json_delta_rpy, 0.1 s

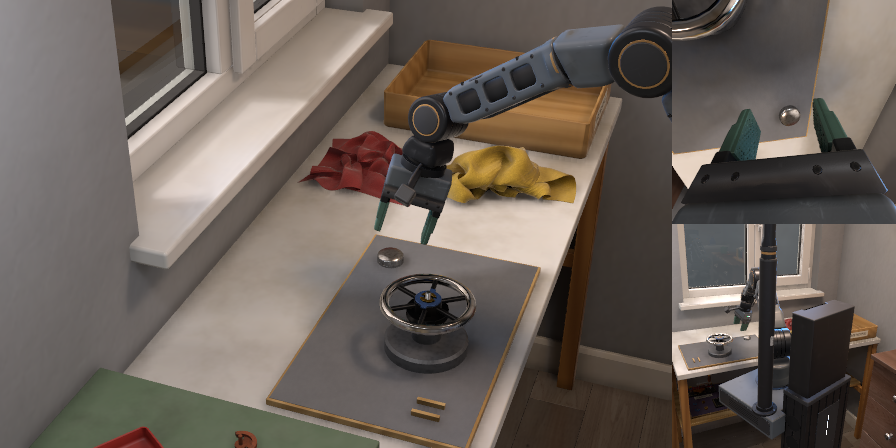R 579 -238 120, 26 9 -96, 96 -12 25, 64. Base. Camera 649 1196 1018, 2 -85 -53, -100 -2 -1

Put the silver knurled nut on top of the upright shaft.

{"arm": {"position": {"x": 2.2, "y": -6.8, "z": -3.5}, "rotation": {"roll": -1.1, "pitch": 1.0, "yaw": 3.5}}}
